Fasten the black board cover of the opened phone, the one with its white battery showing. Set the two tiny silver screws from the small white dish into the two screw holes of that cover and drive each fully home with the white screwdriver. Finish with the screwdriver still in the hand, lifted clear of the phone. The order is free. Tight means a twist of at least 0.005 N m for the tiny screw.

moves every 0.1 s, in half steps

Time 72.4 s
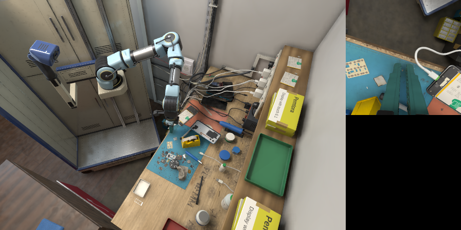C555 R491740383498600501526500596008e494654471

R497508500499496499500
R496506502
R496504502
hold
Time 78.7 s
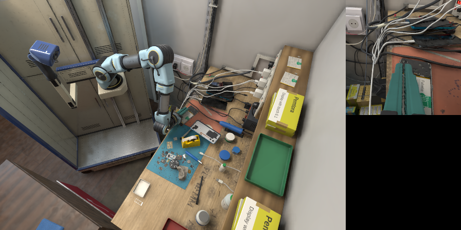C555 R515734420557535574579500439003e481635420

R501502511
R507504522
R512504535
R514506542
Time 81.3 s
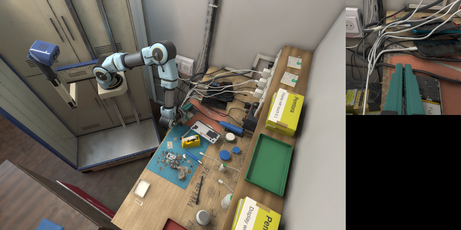C555 R523736431557536574579500439003e484635427

R500502500
hold
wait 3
R499502501
hold
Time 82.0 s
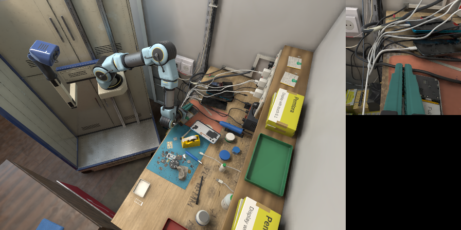C555 R523737431557536574579500439003e485636427

hold
hold
hold
R497498500
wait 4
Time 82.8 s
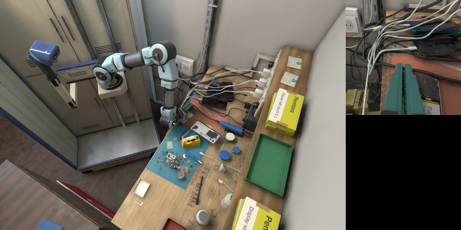C555 R523737431557536574579500439003e485636427

R499502501
hold
hold
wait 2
R500500500
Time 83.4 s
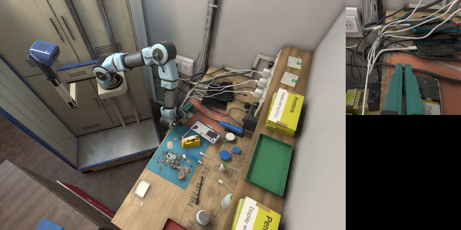C555 R523737431557536574579500439003e485636427

hold
R497502500
hold
hold
R499500501
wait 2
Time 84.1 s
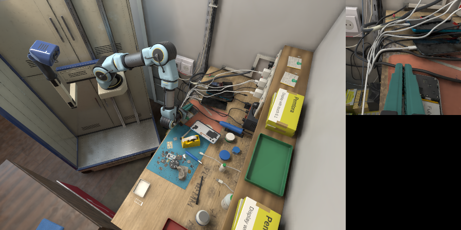C555 R524737430557536574579500439003e485636427

hold
R497500503
hold
R499500501
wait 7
R499500501
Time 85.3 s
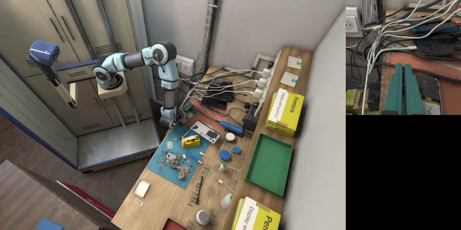C555 R524737431557536574579500439003e485636427

hold
hold
hold
R499502501
hold
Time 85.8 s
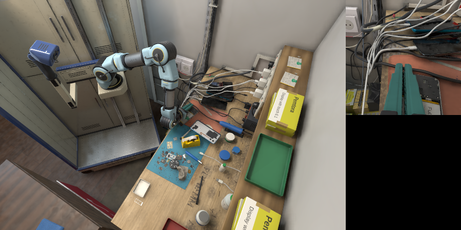C555 R524737431557536574579500439003e485636427

hold
hold
hold
R499502501
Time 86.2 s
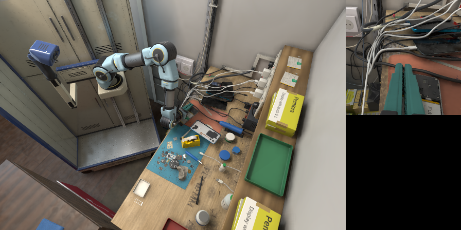C555 R524737431557536574579500439003e485636427

hold
hold
hold
R497502500500500500507
hold
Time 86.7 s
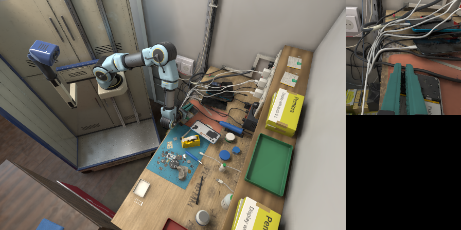C555 R524738431557535574579500439010e485637427

hold
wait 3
R497498503
R496492502
R496480496
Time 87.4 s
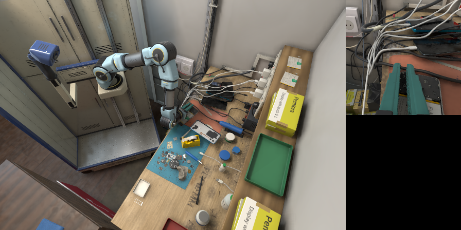C555 R523737431557535574579500439010e485636427

R492468491499500501512
R487462478496502502500
R485460463495502503500
R484466443491502508500
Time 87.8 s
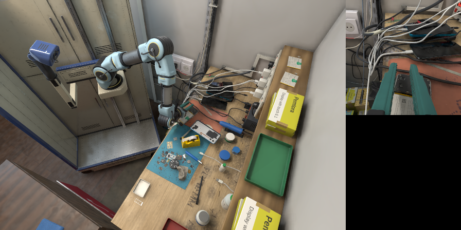C555 R521729425557538573578500438022e481629427

R483476432488504511500
R484486422487506512500
R482492415484506515500e491494492
R482494412481506515500
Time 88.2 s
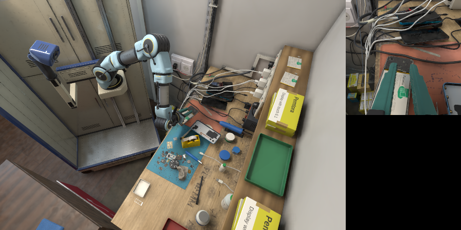C555 R518725408555551566576501435022e477625425

R485496414482506514500
R485496414482508514500
R484500419482508514500
R489508431487506512500
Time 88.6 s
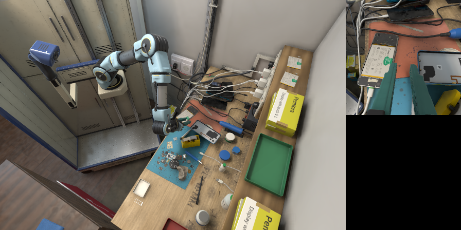C555 R515724389552565555572500431022e475624422

R496520448489504509500
R501530466493502505500
R503532481
R504526493497500500500
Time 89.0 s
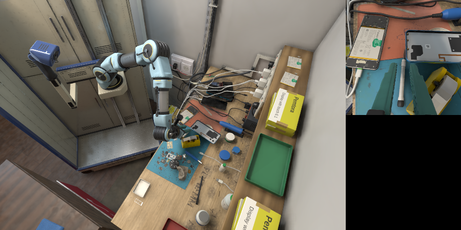C555 R515730380550570551571500430022e477629418

R503518500
hold
R499502501
hold
hold
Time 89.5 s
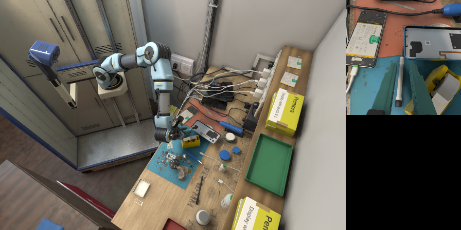C555 R516732380550571550571500430022e478631418

R499506504e507510504
R502512507
R503520511
R505526512
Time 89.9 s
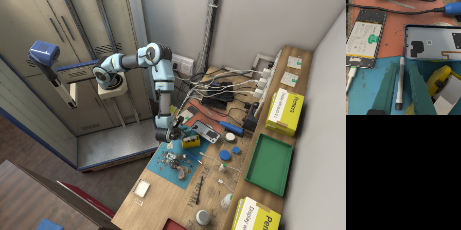C555 R516735381550571550571500430022e480633419

R505524512
R503518508
R500514506
R500508503
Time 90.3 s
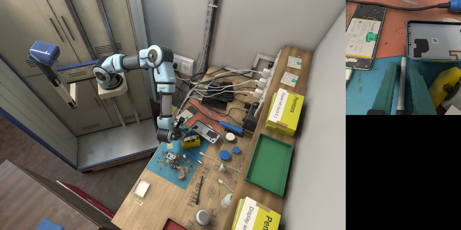C555 R518740383550571550571500430022e481635419

hold
hold
R497500500500500500478
hold
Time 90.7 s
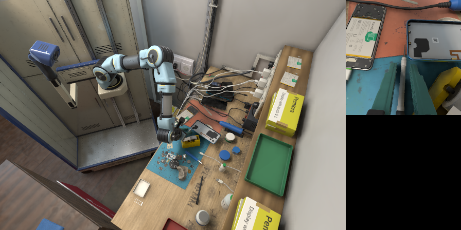C555 R518740383550571550571500430018e481635419

hold
hold
hold
hold
R497498500
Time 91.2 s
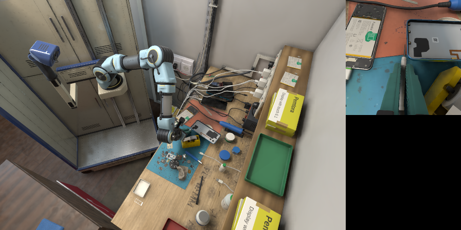C555 R518740383550571550571500430008e481635418

R494494498
R487484494
R477474487
R469464481501502501500
